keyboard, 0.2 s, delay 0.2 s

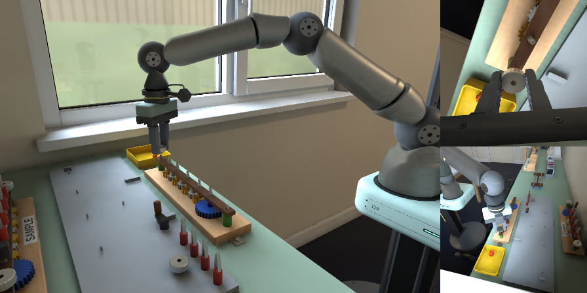R -156 262 740, 0 100 0, -44 0 -90, 28. Camera 1143, 0 33 94, 100 0 0

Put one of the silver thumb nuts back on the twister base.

> f3 x28
